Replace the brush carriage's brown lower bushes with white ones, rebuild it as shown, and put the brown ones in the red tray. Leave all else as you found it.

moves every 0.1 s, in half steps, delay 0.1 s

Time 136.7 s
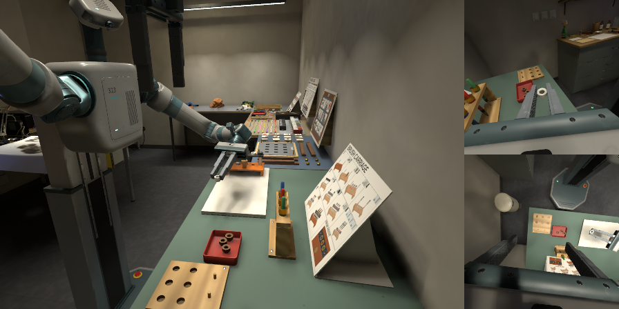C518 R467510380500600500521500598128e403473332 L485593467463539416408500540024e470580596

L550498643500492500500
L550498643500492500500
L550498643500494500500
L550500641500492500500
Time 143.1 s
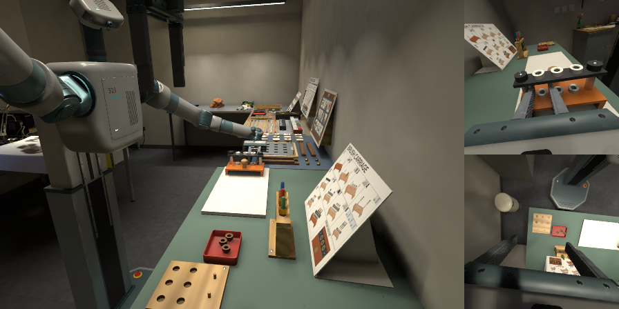C518 R467510380500600500521500598128e403473332 L525619571485536408401500517030e456567621

hold
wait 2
L500496515
L504492532
L507490552
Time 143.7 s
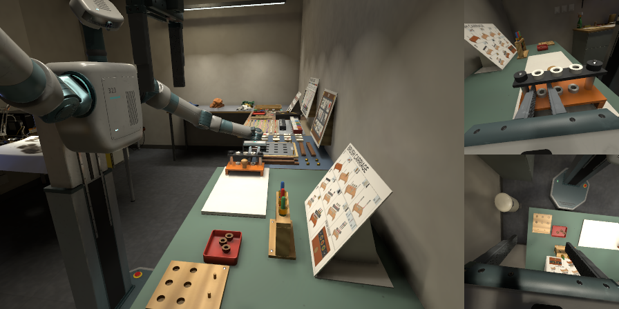C518 R467510380500600500521500598128e403473332 L525619572485536408401500517028e456567621

L509486562
L507474561
L506456554502500501500
L503424540504502500500
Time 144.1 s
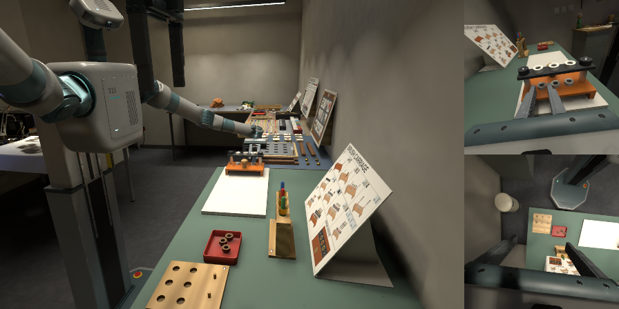C518 R467510380500600500521500598128e403473332 L527617581485536408401501516028e460565620

L502392522507502499500
L500378494510504496500
L499384461516508492500
L499414422523514486500e489450532
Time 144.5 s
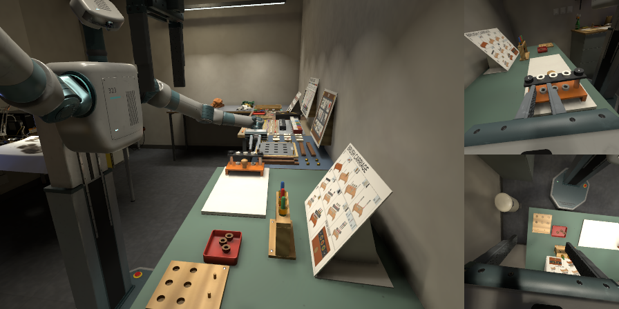C518 R467510381500600500521500598128e403473332 L528604586484539409402501517028e458558625

L501442390529518482500
L504468368532522481500
L505480360532522479500
L505486355533524477500
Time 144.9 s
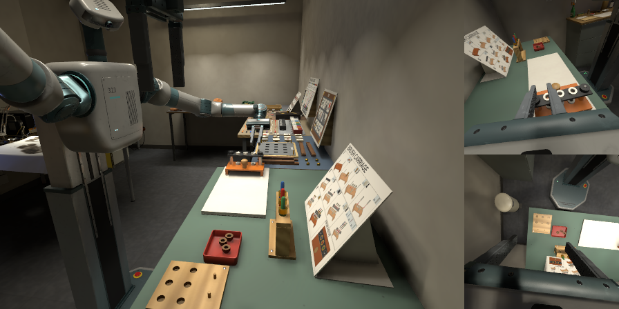C518 R467510381500600500521500598128e404472332 L528593574481551416403504525028e456551629

L507486356534524475500
L507486356534524475500
L507486356533524477500
L507486356533522477500
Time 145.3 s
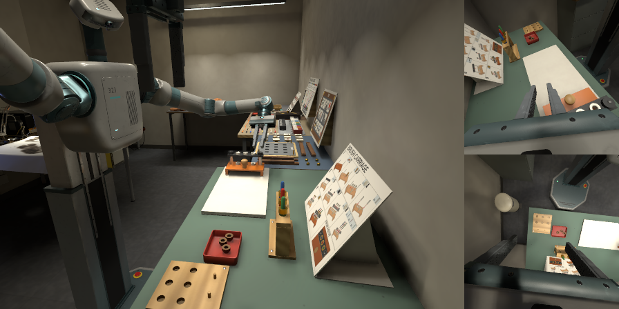C518 R467510380500600500521500598128e404472332 L529591552477568430408509539028e465551623

L508486359533522477500
L510484359536522476500
L510484359536524476500
L510484359536524476500
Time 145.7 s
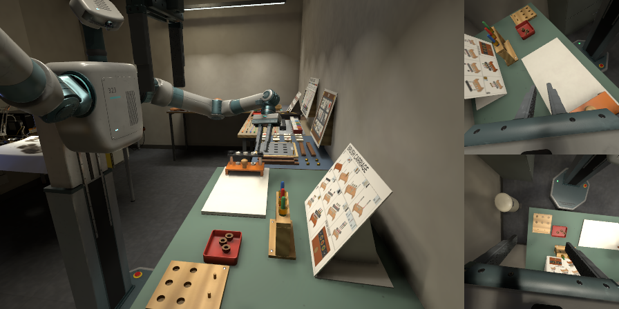C518 R467510380500600500521500598128e403472332 L531590529479582447415512552028e478552609

L510484359533524477500
L512482360533524477500e586466352
L512482360533524477500
L512482360536524476500e574438338
